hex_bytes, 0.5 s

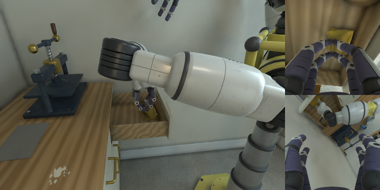R 87 -11 1030, -56 82 -9, -41 -37 -84, 202, tips 29 -117 235, 29 116 235, -29 116 235, -29 -116 235. L 4 593 971, 3 100 1, 95 -3 31, 0, tips 30 10 236, 29 -14 236, -29 -13 236, -29 10 236. Camera 1350, -1 46 89, 100 1 0

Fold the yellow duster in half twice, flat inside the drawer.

8008008008008008000008008008008008008008008008008008008008097E66CF7FF7FD84EFFF800800800800800800800800800800800800
